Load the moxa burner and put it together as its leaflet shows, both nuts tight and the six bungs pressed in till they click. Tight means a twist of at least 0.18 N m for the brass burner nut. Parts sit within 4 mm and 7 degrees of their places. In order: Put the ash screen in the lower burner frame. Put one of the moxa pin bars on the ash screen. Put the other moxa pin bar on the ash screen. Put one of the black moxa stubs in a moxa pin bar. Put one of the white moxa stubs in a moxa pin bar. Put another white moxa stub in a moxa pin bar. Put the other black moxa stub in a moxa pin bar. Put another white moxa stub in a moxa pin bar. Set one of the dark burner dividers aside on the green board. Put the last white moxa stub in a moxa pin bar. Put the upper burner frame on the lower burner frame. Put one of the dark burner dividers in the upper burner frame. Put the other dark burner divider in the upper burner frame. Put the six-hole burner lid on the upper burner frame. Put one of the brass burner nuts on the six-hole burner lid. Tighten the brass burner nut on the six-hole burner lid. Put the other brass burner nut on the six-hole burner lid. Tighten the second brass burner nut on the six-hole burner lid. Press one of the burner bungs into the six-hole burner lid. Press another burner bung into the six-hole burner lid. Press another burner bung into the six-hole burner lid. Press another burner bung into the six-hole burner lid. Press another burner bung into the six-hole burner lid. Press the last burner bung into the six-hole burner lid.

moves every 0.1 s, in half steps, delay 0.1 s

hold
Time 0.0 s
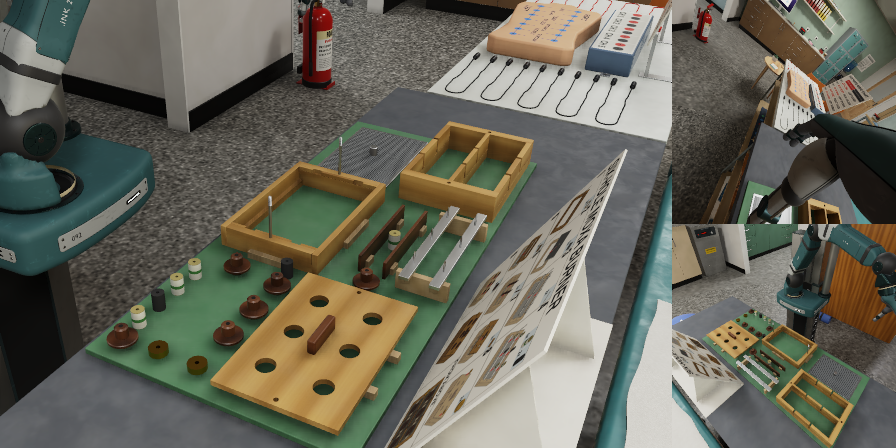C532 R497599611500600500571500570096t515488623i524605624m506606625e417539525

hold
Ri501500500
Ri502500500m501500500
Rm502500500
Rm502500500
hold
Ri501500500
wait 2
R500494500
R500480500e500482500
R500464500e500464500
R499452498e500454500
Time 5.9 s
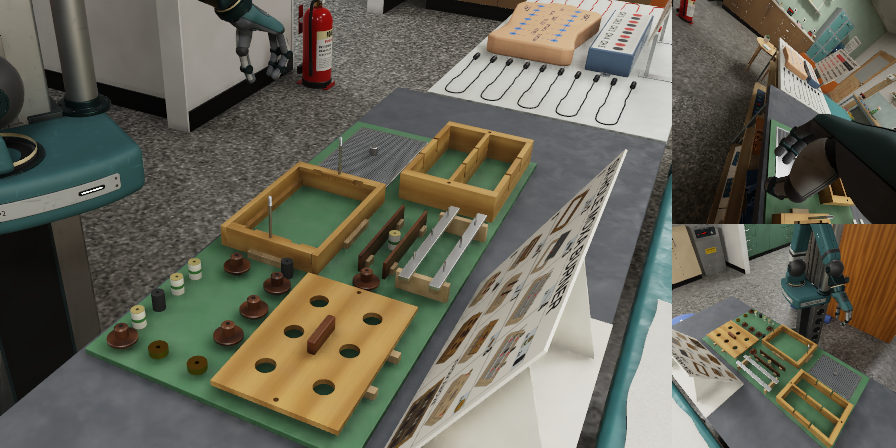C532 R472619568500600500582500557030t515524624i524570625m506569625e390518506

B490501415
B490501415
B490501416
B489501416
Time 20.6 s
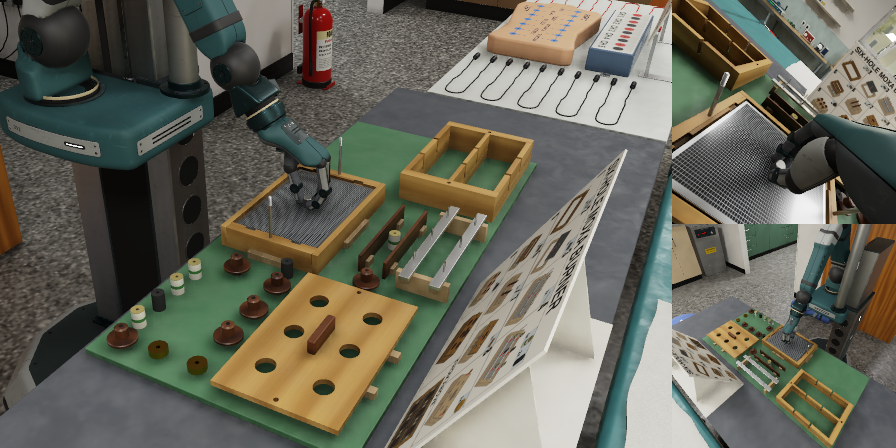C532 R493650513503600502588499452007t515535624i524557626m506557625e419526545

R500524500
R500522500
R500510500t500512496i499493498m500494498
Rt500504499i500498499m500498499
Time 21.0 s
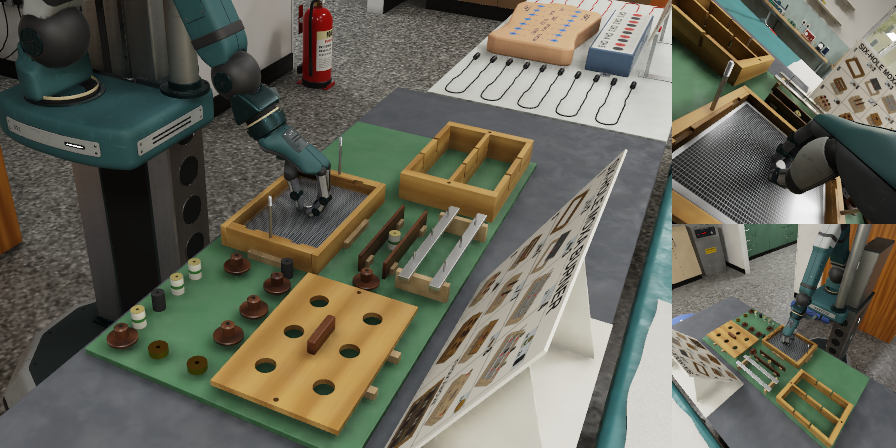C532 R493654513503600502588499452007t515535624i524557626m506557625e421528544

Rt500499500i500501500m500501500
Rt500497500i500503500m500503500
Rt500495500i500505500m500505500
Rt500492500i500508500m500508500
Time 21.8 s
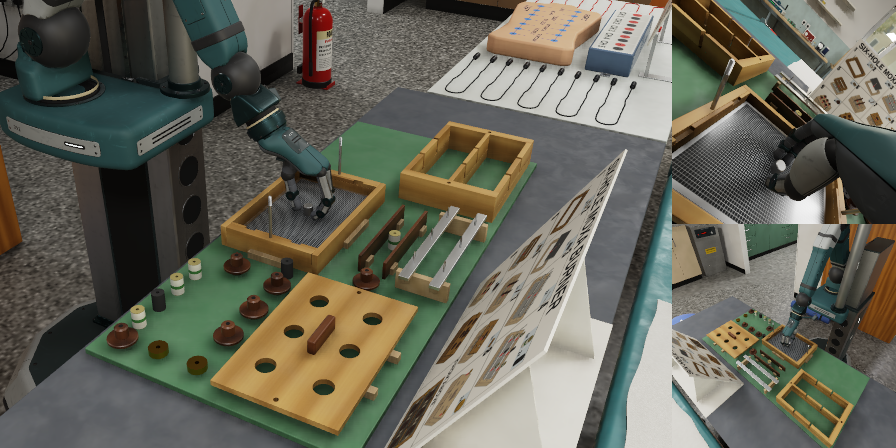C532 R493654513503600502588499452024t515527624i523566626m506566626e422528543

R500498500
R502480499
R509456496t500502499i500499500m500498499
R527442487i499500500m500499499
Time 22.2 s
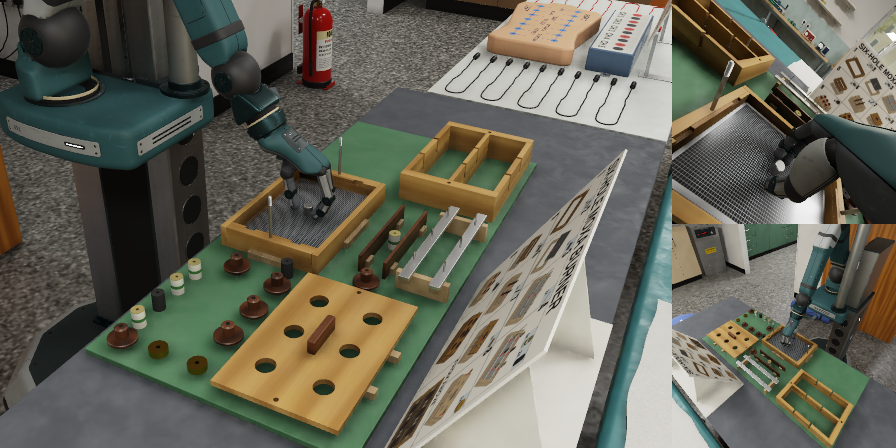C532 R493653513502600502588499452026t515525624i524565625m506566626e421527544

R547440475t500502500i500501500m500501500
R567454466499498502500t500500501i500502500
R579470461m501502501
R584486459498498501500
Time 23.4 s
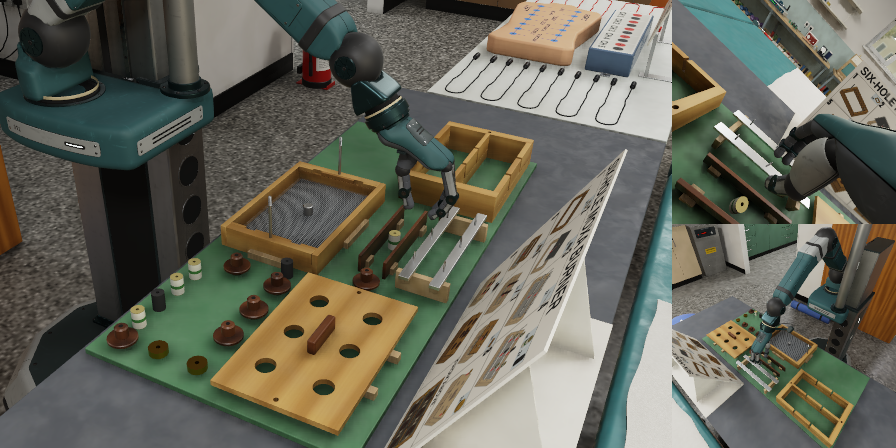C532 R538639490500600501589501455026t515526625i524567625m506567625e440545534

hold
R500500500
R498500501500500500500
hold
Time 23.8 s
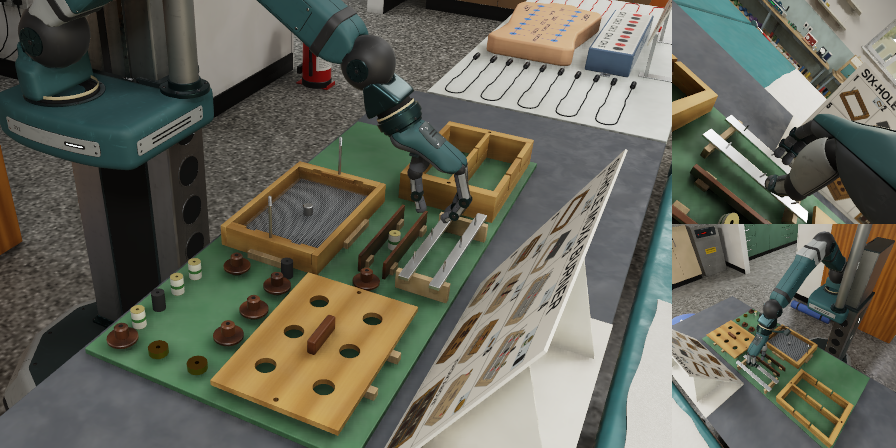C532 R541639489500600500589500455026t515526625i524567625m506567625e442547533

R500500500
R500504500
R500522500
R500540500
R500548500
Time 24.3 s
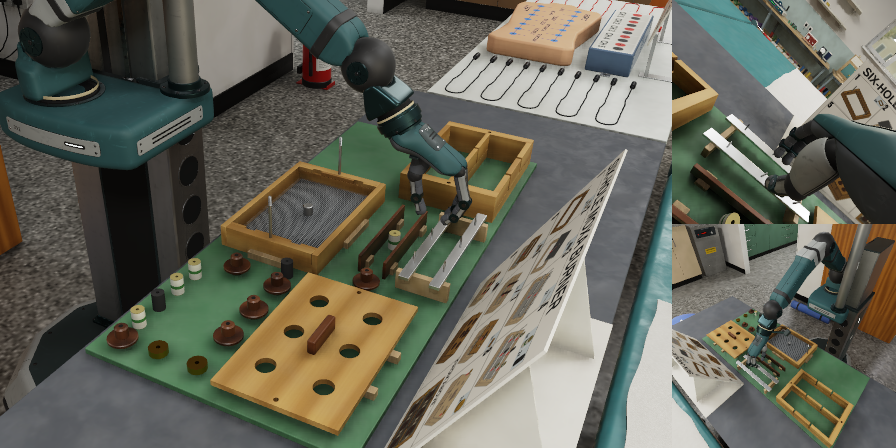C532 R541641489500600500589500455026t515526625i524567625m506567625e443548533

R500548500
R500536500
R500524500
hold
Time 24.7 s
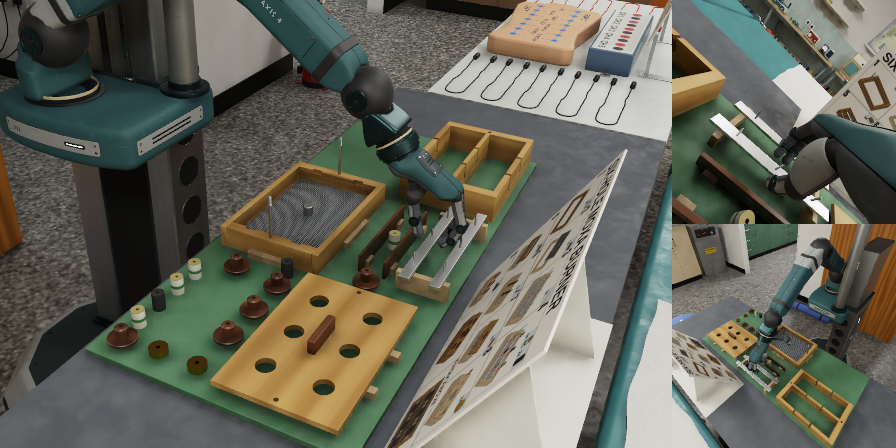C532 R541651489500600500589500455026t515526625i524567625m506567625e446553532

hold
hold
Rt500506500i500496500m500495500
hold
Rt500506500i500496500m500495500
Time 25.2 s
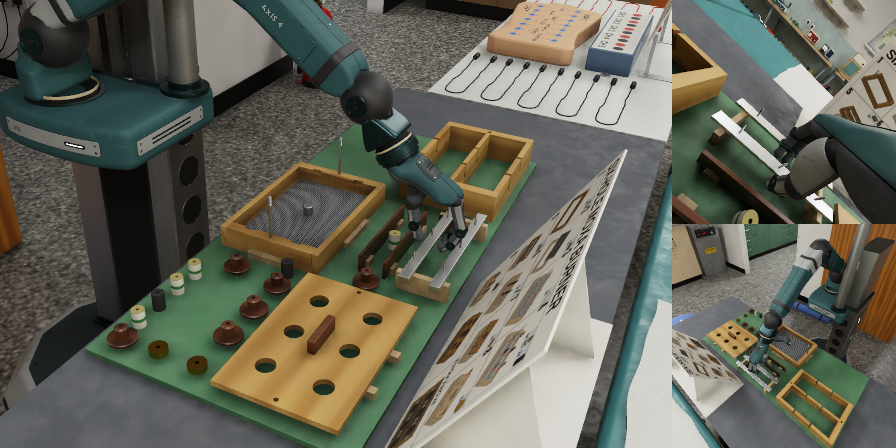C532 R541652489500600500589500455024t515527625i524566625m506567625e446553531

Rt500506500i500496500m500495500
Rt500505500i500496500m500495500
Rt500500499i500496500m500500499
Rt500505499i500499500m500498499
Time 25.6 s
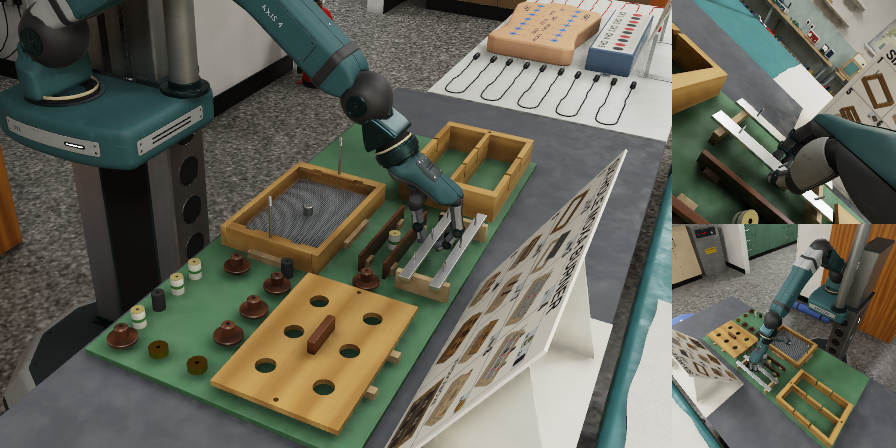C532 R541652489500600500589500455013t515533625i524562625m506561626e446553531

Rt501511497i499498499m500496498
Rt501516495i499496498m500493498
Rt501516495i499494498m500492497
R497492503i499493498
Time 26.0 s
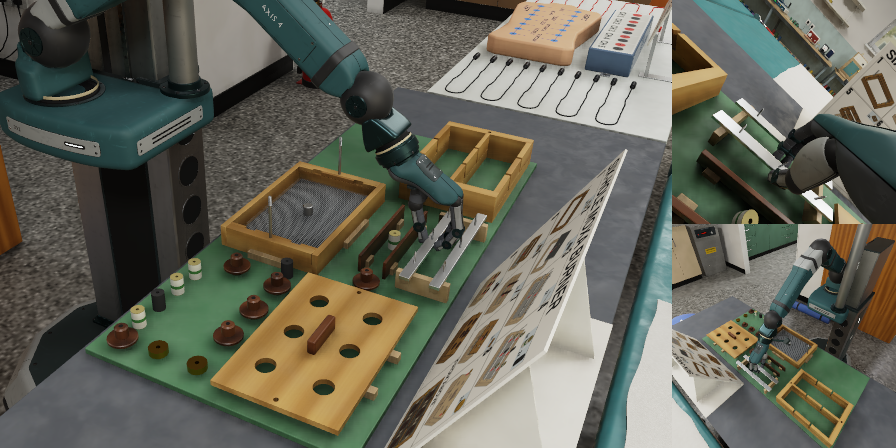C532 R541652489500600500589500455011t515535624i524561625m507561626e446553531

R489476505
R473466513
R450472524
R435482534
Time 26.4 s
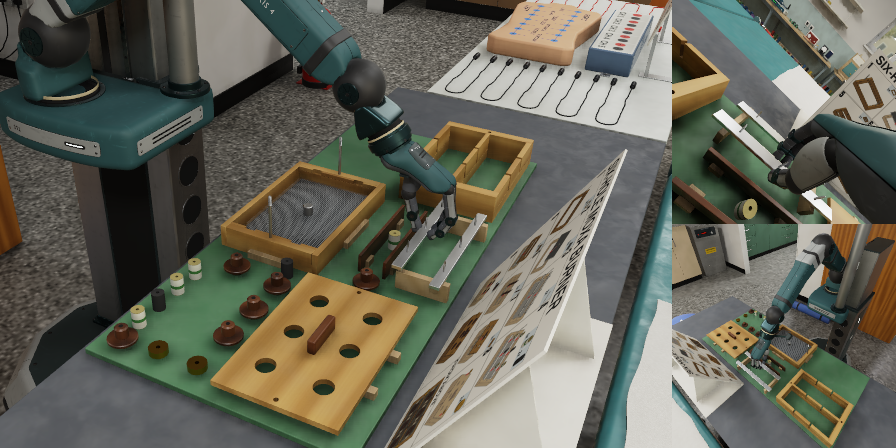C532 R537647491500600500589500455011t515535625i524561625m507561626e443549533

R421492539
R416498541
R414502542
R418504540
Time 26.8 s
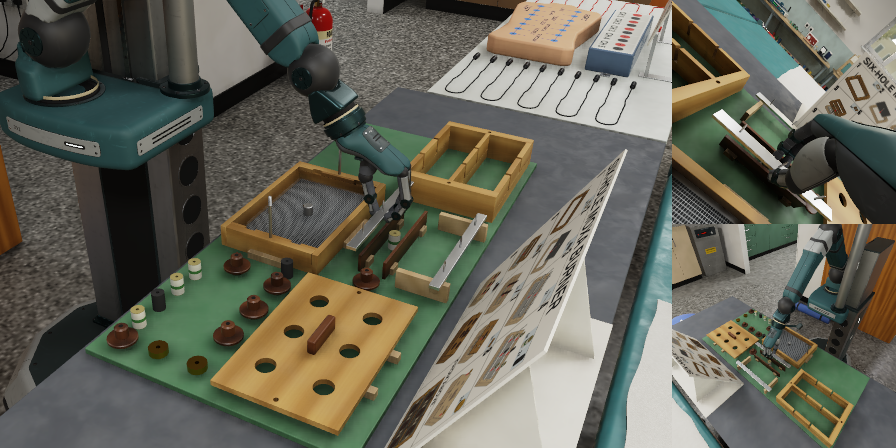C532 R520646499501600500589499455011t515535625i524561625m507561626e433537538

R420506540
R433508534
R453510525
R473510513
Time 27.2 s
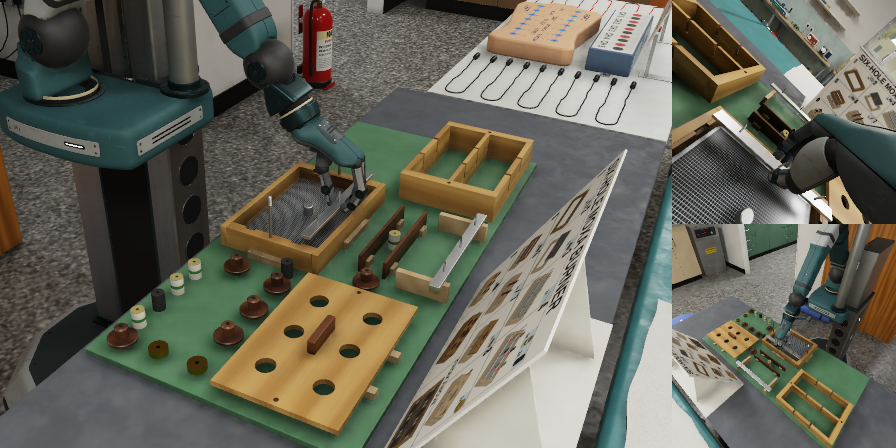C532 R504647507501600500589499455011t515535625i524561625m507561626e424530542

R487506506
hold
hold
hold
R500504500
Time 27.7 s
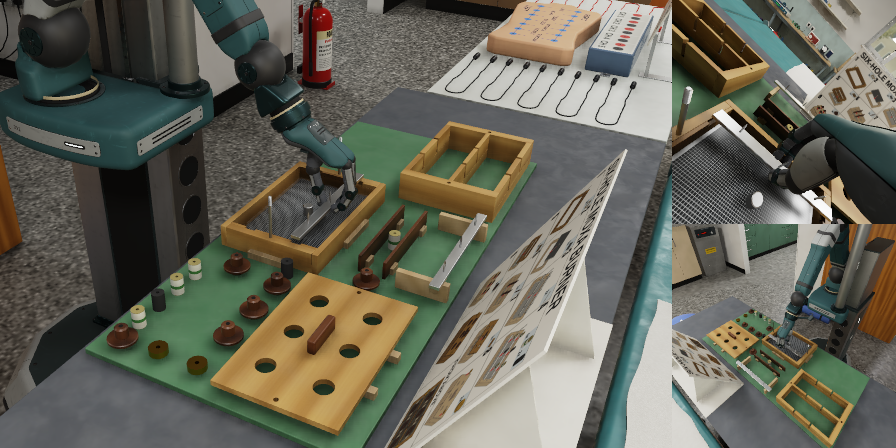C532 R502648508500600500589500455011t515535625i524561625m507561626e423529543

R501508502
R502508499
R502506499
R498504501
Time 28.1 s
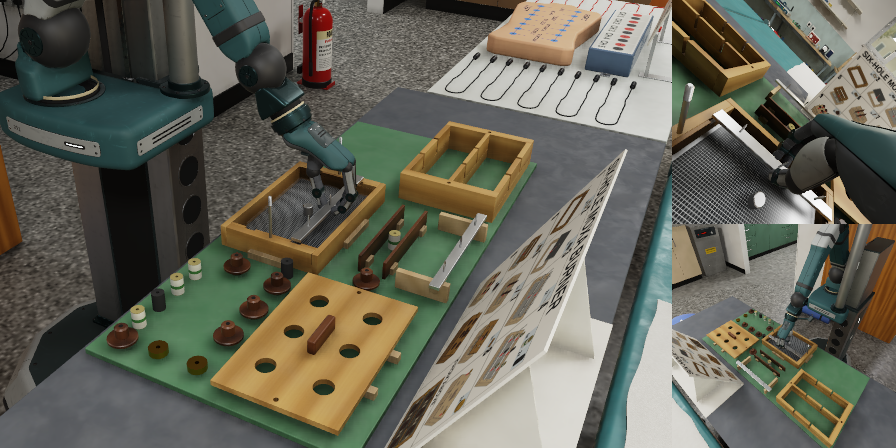C532 R502650508500600500590500455011t515535625i524561625m507561626e424529543

R495504503
R498504501
R504502499
R502502499
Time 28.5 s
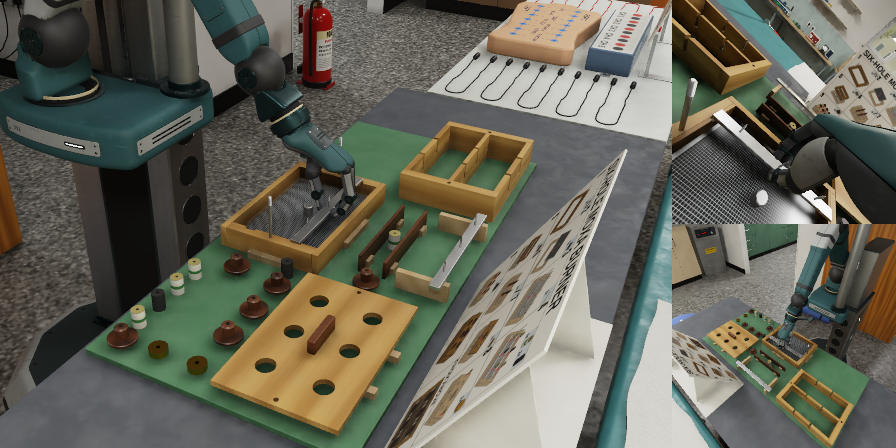C532 R502651508500600500590500455011t515535625i524561625m507561626e424530542

R496502501
R498504501
R504504499
hold
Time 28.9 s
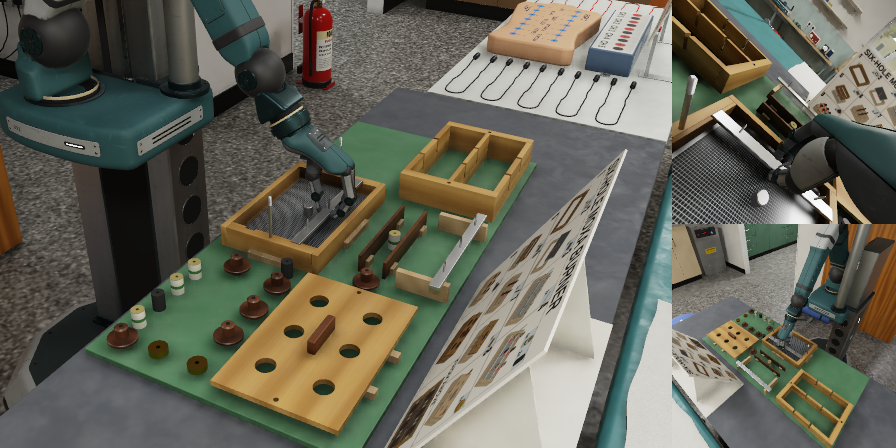C532 R502651508500600500590500455011t515535625i524561625m507561625e425530542

R500502500
hold
hold
Rt502515495m499492497
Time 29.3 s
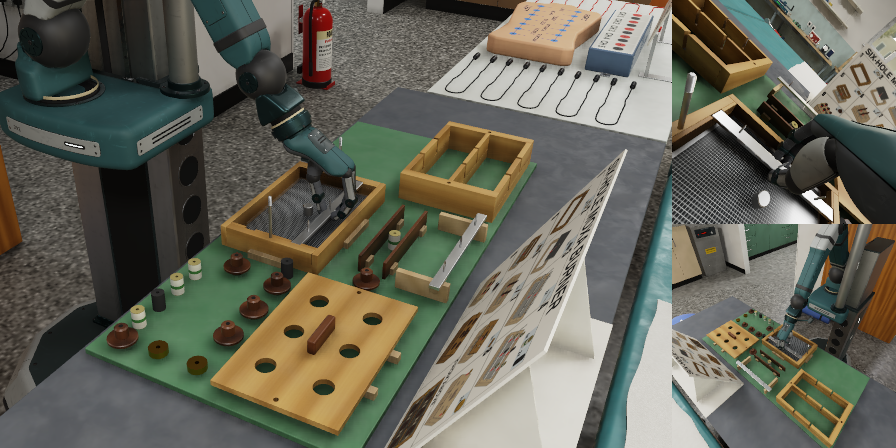C532 R502652508500600500590500455011t515534625i524561625m507560625e425530542

hold
Rt502512496i499495498m499494497
Rt500504499i500498499m500498499
Rt500499500i500501500m501501500
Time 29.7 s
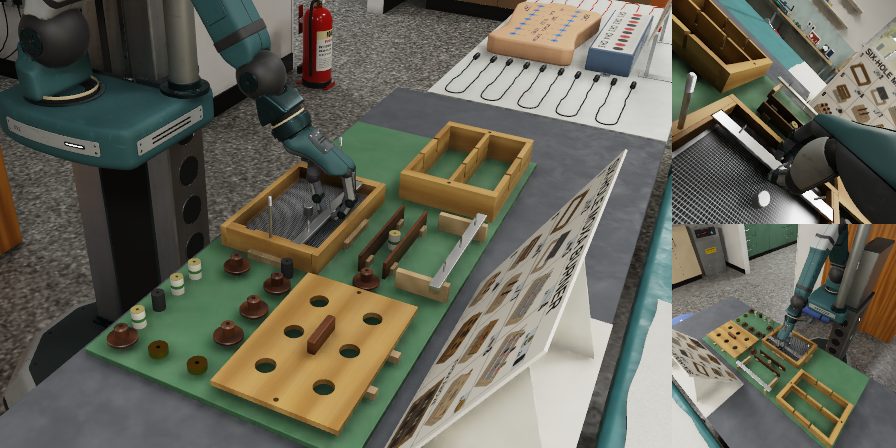C532 R502652508500600500590500455011t515534625i524561625m506560625e425530542

Rt500497500i500503500m501503500
R498500501t500496500i500504500m500504500
hold
Ri500501500m500503500
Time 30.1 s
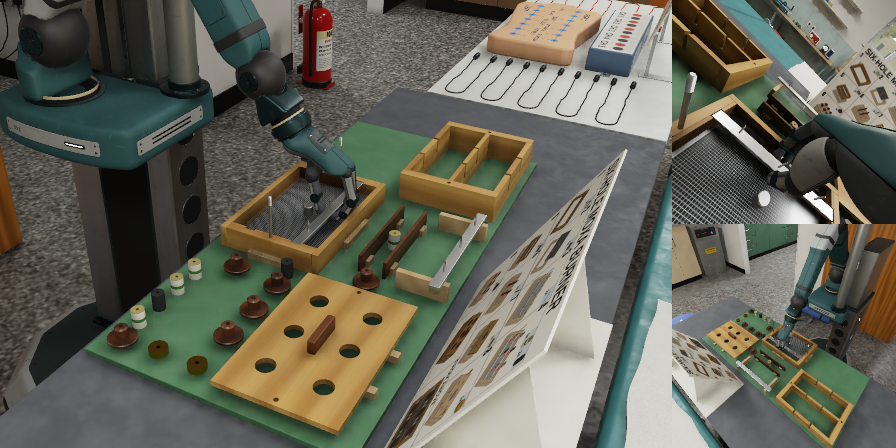C532 R502652508500600500590500455018t515531625i524564625m507563625e425530542

Ri500499500
R500496500m500503500
R502474499
R504452499t500496499i500503500m500503500
R516444492m500501500
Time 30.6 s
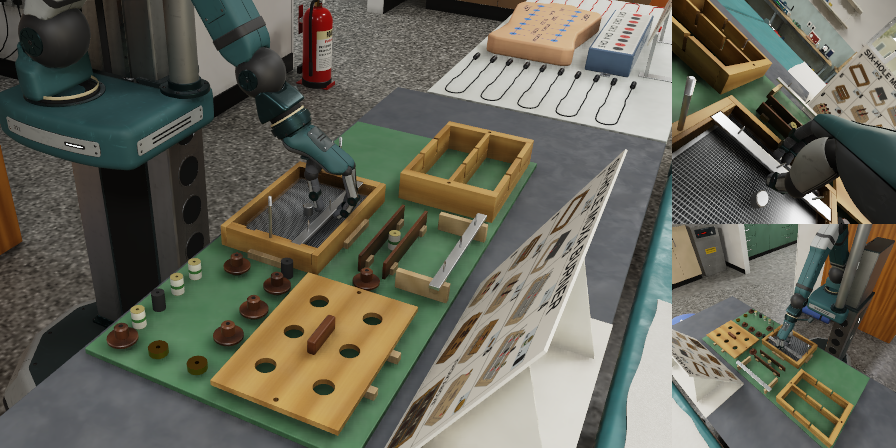C532 R502650508500600500590500455021t515529625i524564625m507566625e424529543

R537448482t500497500
R560466470t500499500
R579484461
R590496456
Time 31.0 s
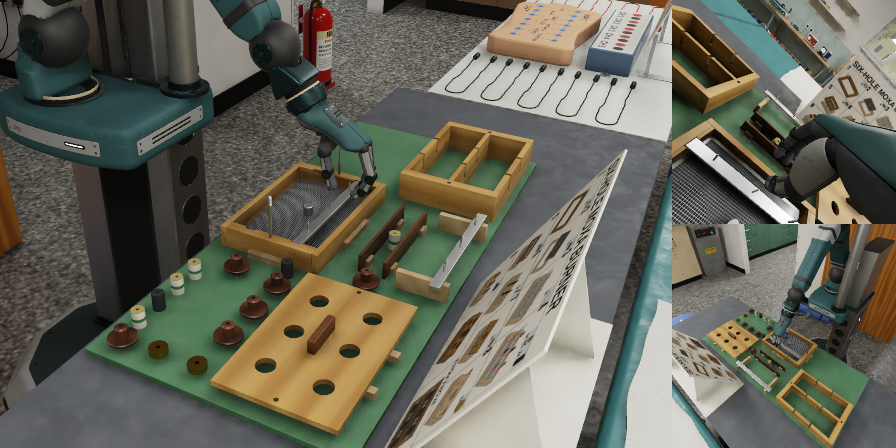C532 R510639504500600500590500455026t515526624i524567625m507568625e423529543

R593500453
R593500453
R593500453
R593500455
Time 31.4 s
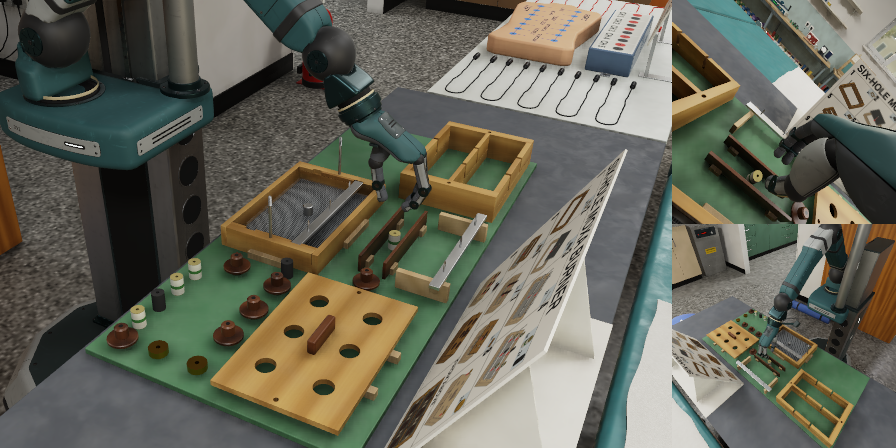C532 R529639494499600501589501455026t515526624i524567625m507567625e435539537

R588502456
R571502465
R549500475
R527498487
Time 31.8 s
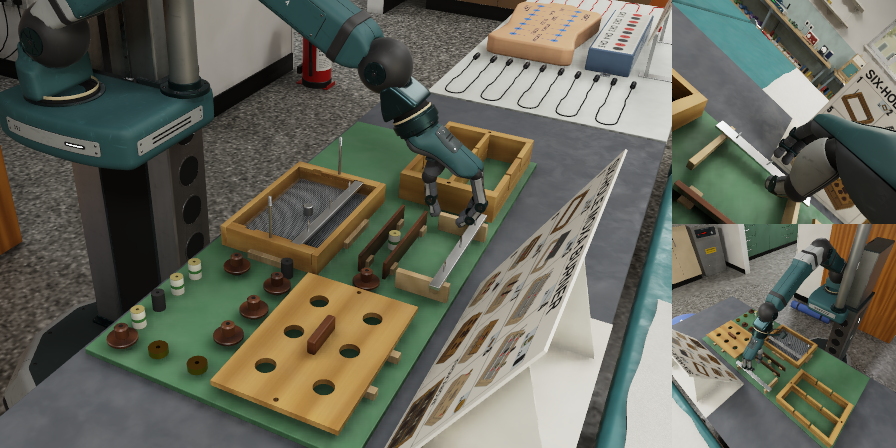C532 R548639485499600501589501455026t515526624i524567625m507567625e447554531

hold
hold
hold
R500522500
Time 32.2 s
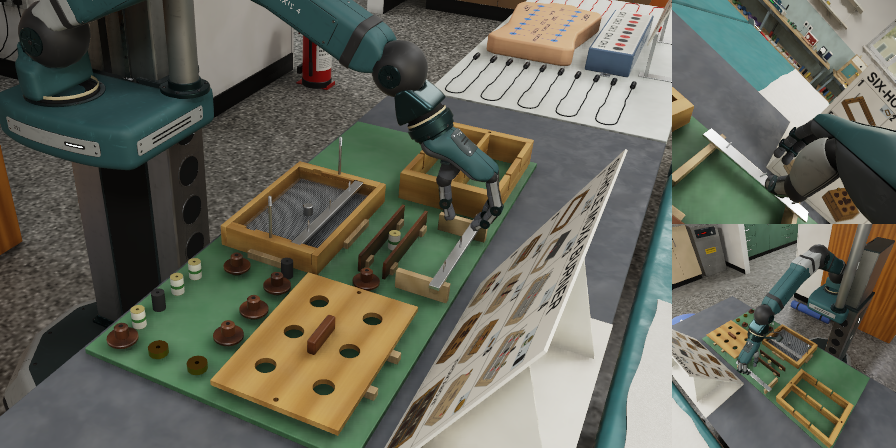C532 R551639484500600500589500455026t515526624i524567625m507567625e449558530

R500544500
R500552500
R500546500
R498536501
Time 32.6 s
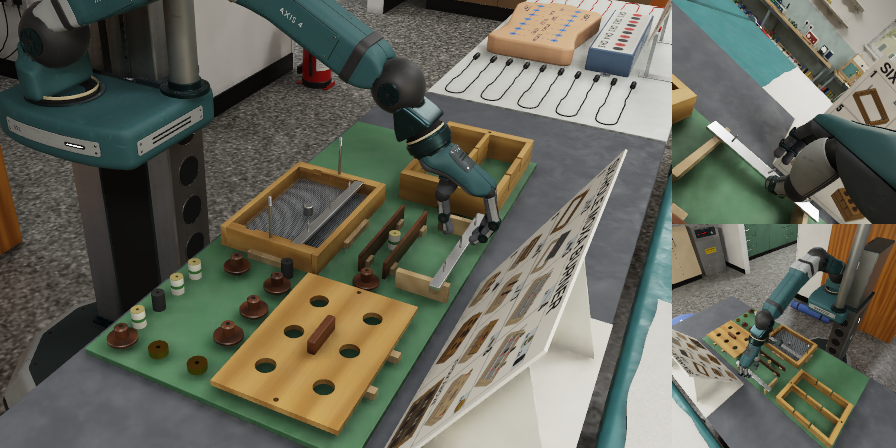C532 R551646484500600500589500455026t515526624i524567625m507567625e450561529

R500524500
R498512501
hold
hold
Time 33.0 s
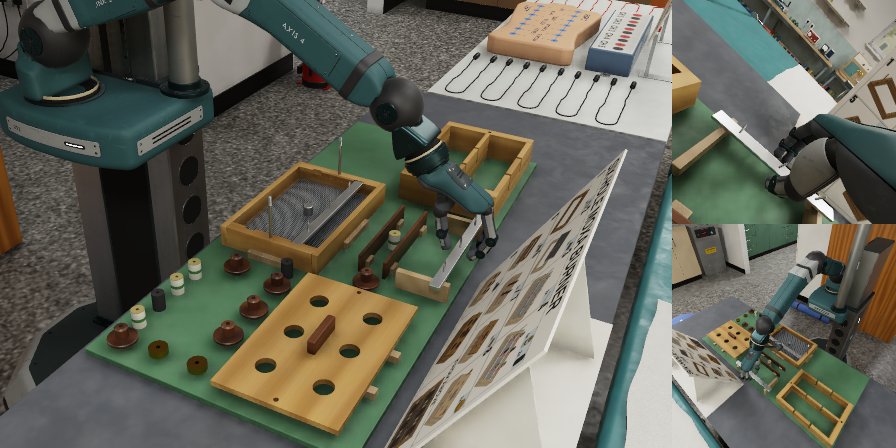C532 R551652484500600500589500455026t515526624i524567625m507567625e451563529

Rt500505500i500496500m500495500
hold
Ri500496500m500495500
Rt500504500i500496500m500495500
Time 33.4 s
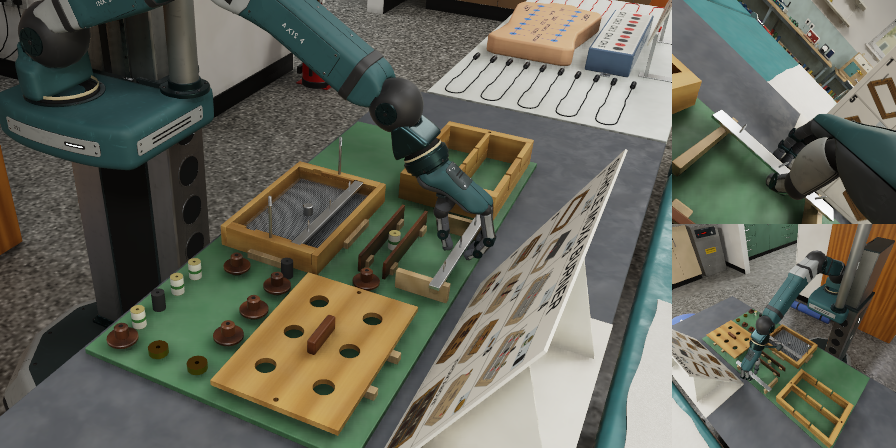C532 R551652484500600500589500455019t515530624i524564625m507563625e451563529

Rt500504500i500496500m500495500
Rt500504500i500496500m500495500
R500500500t500499500m499500500
Rt500505498m499497498
Rt501511496i499497498m499495497
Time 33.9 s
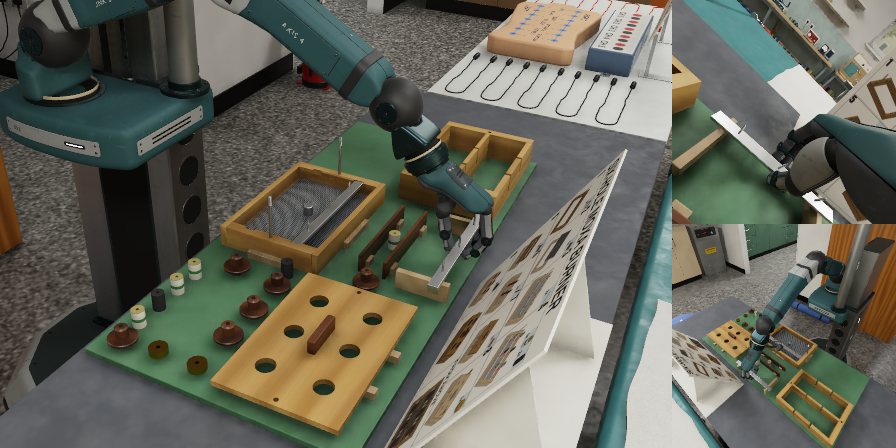C532 R551652484500600500589500455014t515531625i524560626m507560626e451563529

Rt502516495i499495498m500493497
R500494500
R496472501i499494498
R491444504t501513496
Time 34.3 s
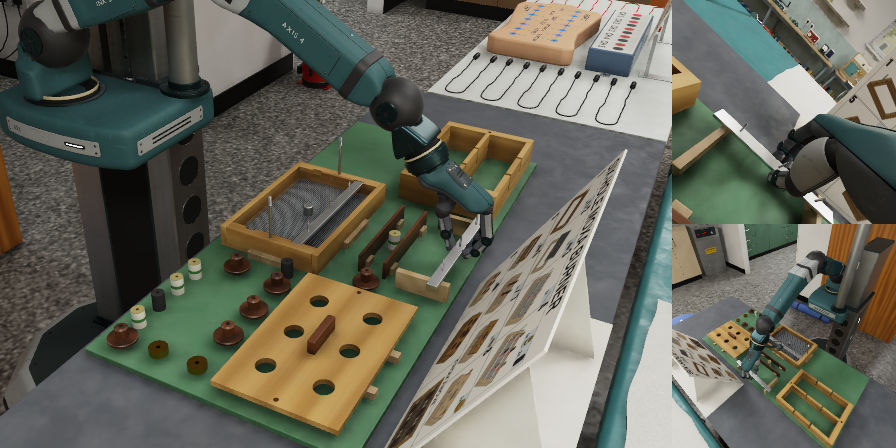C532 R551651484500600500589500455011t516534624i524560625m507560625e451563529

R473422513
R450416524
R429428535
R414448543
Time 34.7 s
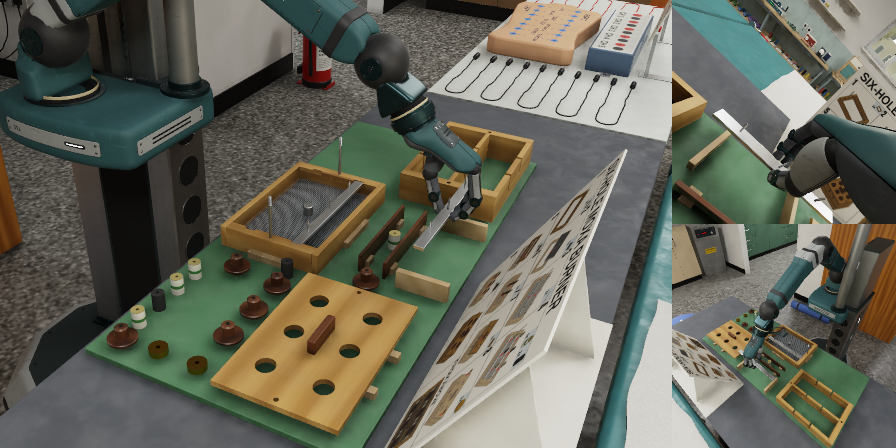C532 R544635487501600500589499455011t516534624i524560625m507560625e445551532

R405470548
R399484549
R397494550
R397498550
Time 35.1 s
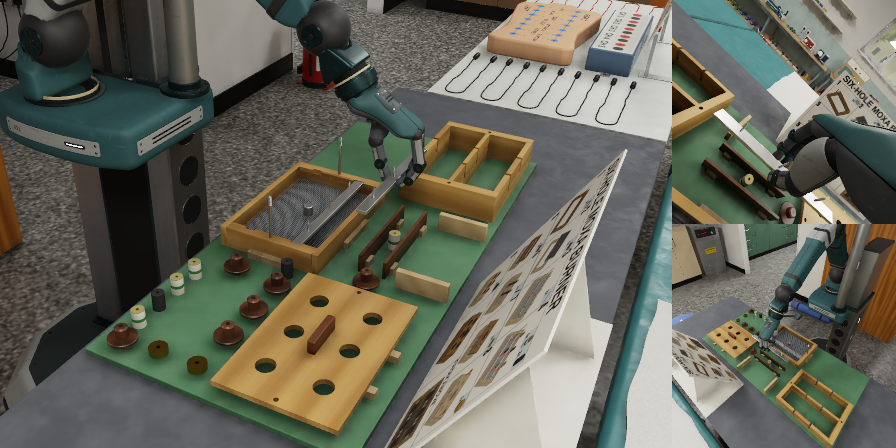C532 R523629497501600500589499455011t516534624i524560625m507560625e429533540

R397500550
R398500552
R398500552
R401502549
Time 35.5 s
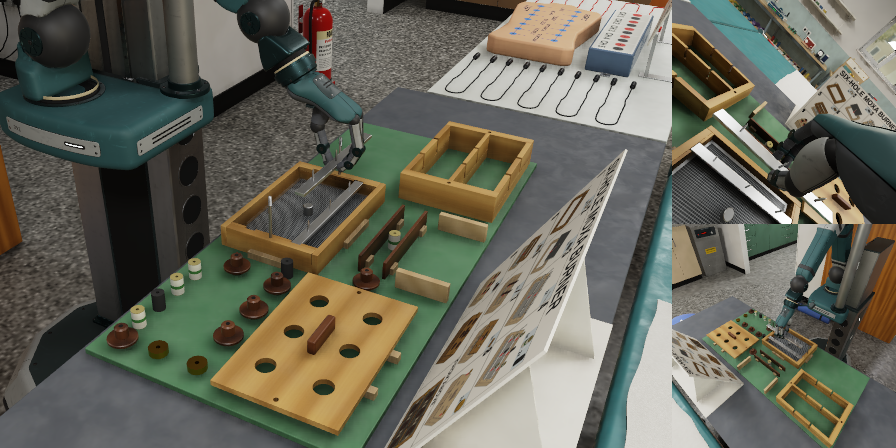C532 R501629508501600500589499455011t516534624i524560625m507560625e413523548

R416512541
R436526531
R463554518
R484576508
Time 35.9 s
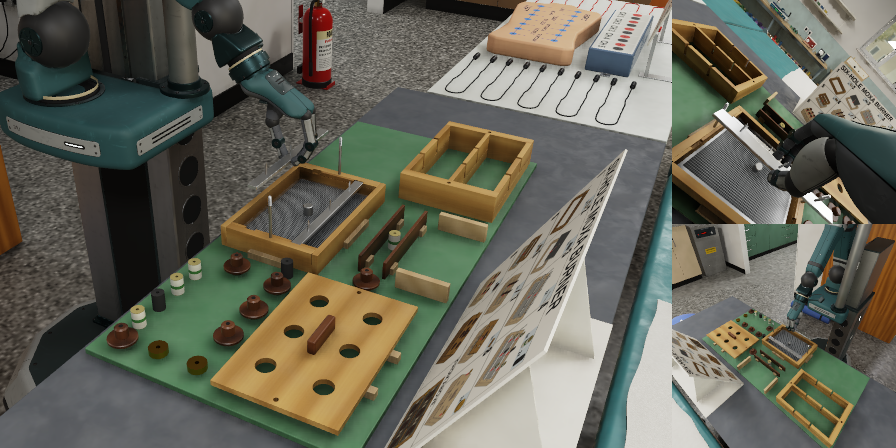C532 R485633516501600500589499455011t516534624i524560625m507560625e401519554

R495576503
R499560502t500512496
R498532501
hold
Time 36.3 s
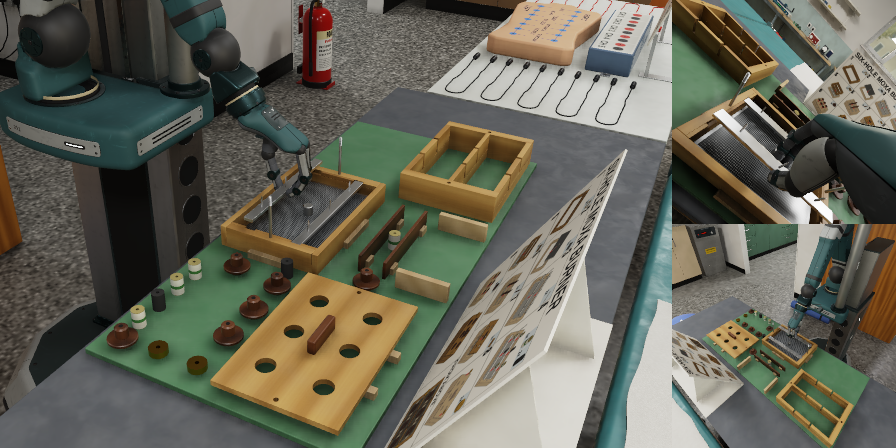C532 R484648517500600500590500455011t515534624i524560625m507560625e411522549

hold
hold
R502506501
R502510501500498500500
